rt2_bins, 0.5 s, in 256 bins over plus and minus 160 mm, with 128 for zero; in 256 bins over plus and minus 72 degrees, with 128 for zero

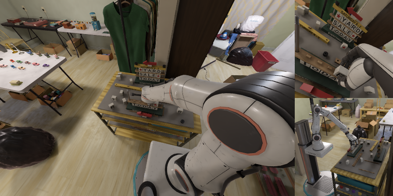R 480 254 140, 1 1 -100, 100 -4 1, 38, tips 21 36 176, 33 95 178, 10 95 178, -14 59 84, -32 58 75. Base. Head 13 52. Camera 14 174 799, 60 13 -79, 22 -98 0

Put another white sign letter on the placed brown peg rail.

0 135 138 167 129 129 119 185 128 128 128 128 128 128 127 128 128 128 127 135 128 128 131 128 128 128 128 128
